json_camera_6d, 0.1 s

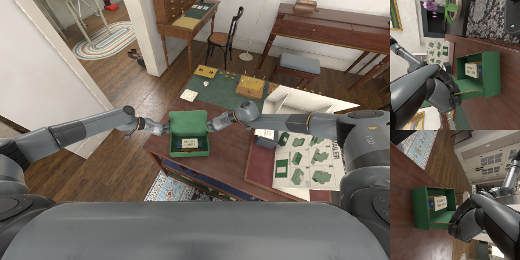R 101 -25 775, -31 0 95, -84 47 -27, 0, tips 17 34 123, 24 48 122, 6 53 124, -14 58 121. L -170 -13 770, 34 -17 93, -87 -43 24, 0, tips 17 -34 122, 24 -47 121, 6 -51 123, -13 -54 121. Base. Head 0 58. Camera 1629, 0 -53 -85
{"right": {"position": [0.101, -0.025, 0.775], "rotation": [0.443, 0.884, 0.150, -0.840, 0.468, -0.274], "gripper": 0.000, "thumb": [0.017, 0.034, 0.123], "index": [0.024, 0.048, 0.122], "middle": [0.006, 0.053, 0.124], "ring": [-0.014, 0.058, 0.121]}, "left": {"position": [-0.170, -0.013, 0.770], "rotation": [-0.358, 0.886, 0.296, -0.871, -0.431, 0.237], "gripper": 0.000, "thumb": [0.017, -0.034, 0.122], "index": [0.024, -0.047, 0.121], "middle": [0.006, -0.051, 0.123], "ring": [-0.013, -0.054, 0.121]}, "base": [0.000, 0.000, 0.000], "head": [0.000, 1.014]}

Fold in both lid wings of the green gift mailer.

{"right": {"position": [0.094, -0.019, 0.773], "rotation": [0.329, 0.933, 0.144, -0.915, 0.353, -0.196], "gripper": 0.000, "thumb": [0.020, 0.056, 0.113], "index": [0.023, 0.039, 0.118], "middle": [0.006, 0.040, 0.118], "ring": [-0.014, 0.054, 0.119]}, "left": {"position": [-0.162, -0.007, 0.768], "rotation": [-0.255, 0.923, 0.289, -0.937, -0.309, 0.162], "gripper": 0.000, "thumb": [0.020, -0.055, 0.113], "index": [0.023, -0.039, 0.118], "middle": [0.006, -0.042, 0.119], "ring": [-0.013, -0.049, 0.119]}, "base": [0.000, 0.000, 0.000], "head": [-0.002, 1.013]}
